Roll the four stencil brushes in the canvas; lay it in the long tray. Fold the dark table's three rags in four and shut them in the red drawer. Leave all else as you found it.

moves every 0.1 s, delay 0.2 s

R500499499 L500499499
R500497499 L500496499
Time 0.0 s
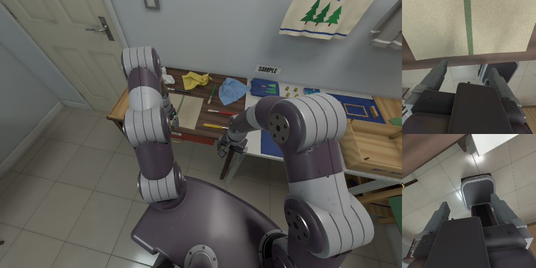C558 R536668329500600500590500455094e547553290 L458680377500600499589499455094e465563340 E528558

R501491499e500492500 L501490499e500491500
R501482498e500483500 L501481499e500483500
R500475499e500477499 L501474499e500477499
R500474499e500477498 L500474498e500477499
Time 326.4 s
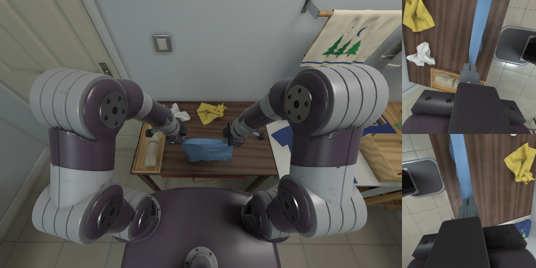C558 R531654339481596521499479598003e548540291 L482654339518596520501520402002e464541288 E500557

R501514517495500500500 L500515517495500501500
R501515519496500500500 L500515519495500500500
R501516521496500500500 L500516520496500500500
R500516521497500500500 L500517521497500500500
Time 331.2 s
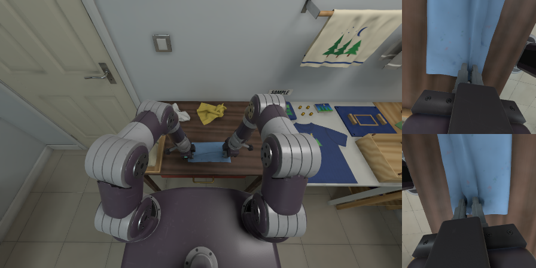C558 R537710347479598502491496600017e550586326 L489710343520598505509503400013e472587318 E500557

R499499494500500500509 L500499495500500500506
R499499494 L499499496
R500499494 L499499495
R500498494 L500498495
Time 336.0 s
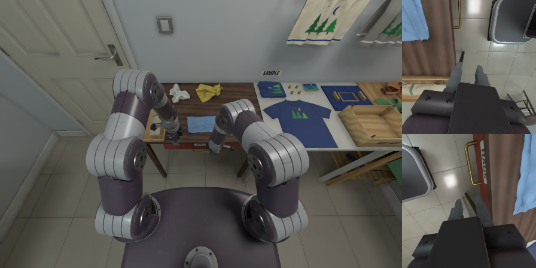C558 R519711356498596529498471596031e529587320 L469686355503600500485500401032e465566323 E500557

R480528508519500499500 L490495517500509502500
R482528507519500500500 L492497515501509501500
R484527506518500501500 L494498514501509501500
R486525506516500501500 L495498513500509501500
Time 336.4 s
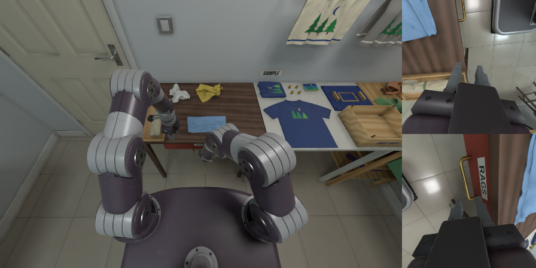C558 R510723359500585552498448585031e523605311 L464684363500600499472500404032e462567324 E500557

R489520505513499500500 L497499510500507500500
R493515502510499500500 L498499507500505500500
R497508500506500500500 L499499503501503500500
hold
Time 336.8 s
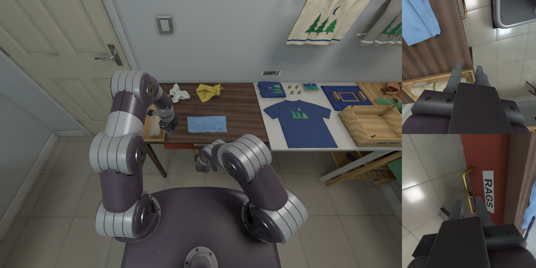C558 R505733361499573568498432573031e518623307 L462683368500600500462500408032e461569326 E500557

hold
hold
hold
hold
L501499499
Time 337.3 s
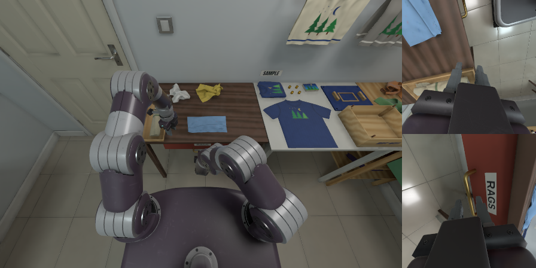C558 R504734362499571571498429571031e517627305 L462683368500600500460500408032e460570327 E500557

L502499499
hold
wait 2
R501501501500500500497
R501503504
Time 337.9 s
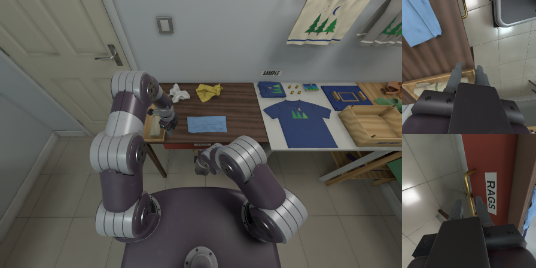C558 R504734362499571571498429571031e517627306 L462683368500600500460500408032e461570327 E500557

R501505507500500500496
R500506508500500501495
R501507508
R501506507
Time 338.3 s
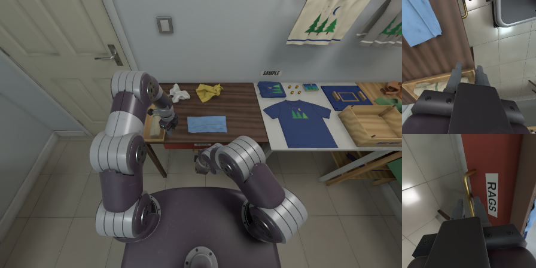C558 R505736363499571571498429571024e518629306 L462683368500600500460500408032e461570327 E500557

R500505506
R500504505
R500504504
R500502503501500500497
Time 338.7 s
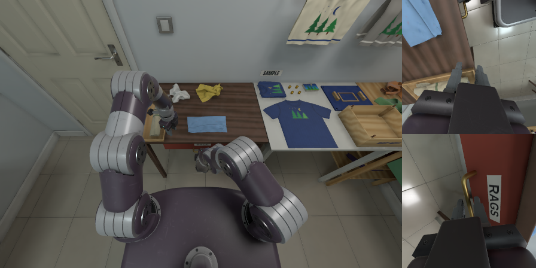C558 R505739367499571570499430571023e519632308 L462683368500600500460500408032e461570327 E500557

hold
hold
hold
hold
hold
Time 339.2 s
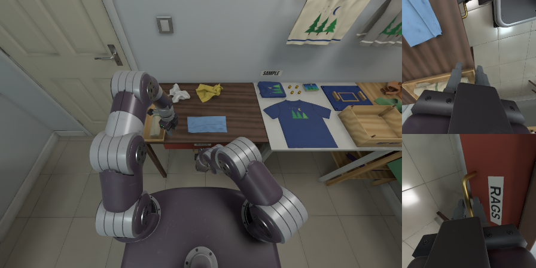C558 R504740368499571571499429571020e519634308 L462683368500600500460500408032e461570327 E500557

R501499499500500500497
hold
R500499499500500500497
hold
R500499500500500500497
hold
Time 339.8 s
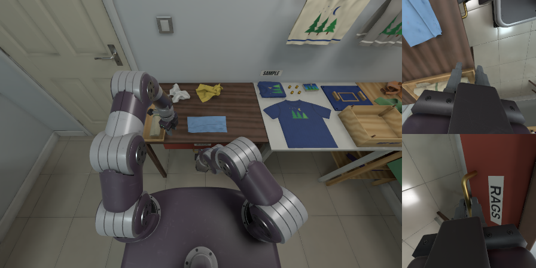C558 R505740368499571571499429571015e519634308 L462683368500600500460500408032e461570327 E500557

R501499499500500500497
hold
hold
hold
